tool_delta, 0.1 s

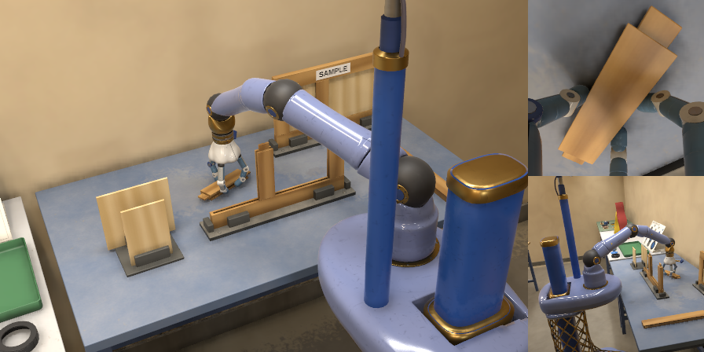R -158 1089 1629, 0 100 0, 73 0 -69, 47, tips 0 -38 146, 22 17 144, -23 17 144. Base. Camera 1106, -3 55 84, 100 5 0

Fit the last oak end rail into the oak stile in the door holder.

R500500498500500500483t500517496i491491497m509491497
